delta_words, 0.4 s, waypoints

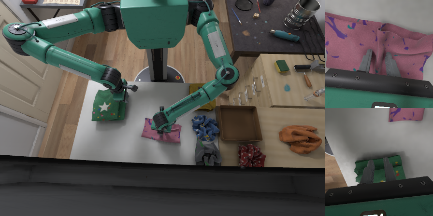R -208 788 373, 10 99 0, -4 0 -100, 22. L -14 956 230, 0 100 0, 98 0 -20, 30. Base. Camera 970, -1 93 37, 100 1 0

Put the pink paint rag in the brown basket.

R near 1 L down 3 tipaway 1 close 6
